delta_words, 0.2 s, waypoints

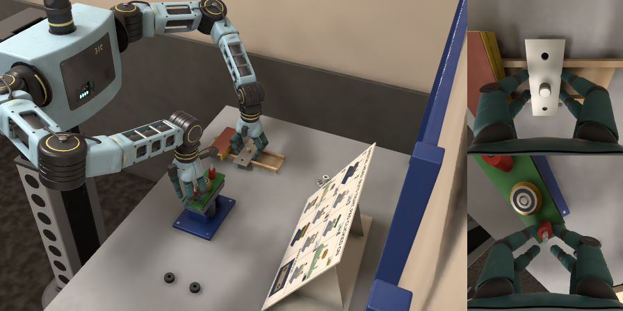R -107 905 945, 0 100 0, 57 0 -82, 17, tips 19 -17 131, 19 17 131, -19 16 131, -19 -16 131. L 62 1012 1269, 0 100 0, 90 0 -44, 43, tips 19 29 130, 19 -30 131, -19 -30 131, -19 30 131. Base. Camera 1035, 1 63 78, 100 -1 0

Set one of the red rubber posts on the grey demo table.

R right 0 close 17t500503499i500495498m500494498r500506498 L right 0 open 5t500504500i500496500m500496500r500504500 B500500500
